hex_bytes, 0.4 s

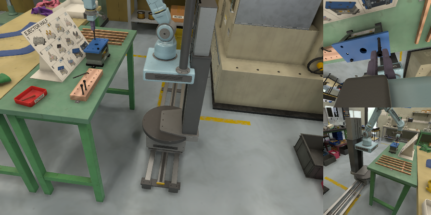R -411 586 1495, -2 100 1, 13 -1 99, 11. Base. Camera 1597, 3 63 78, 100 -4 0

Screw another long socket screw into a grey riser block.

80080083D800800800E85800800800
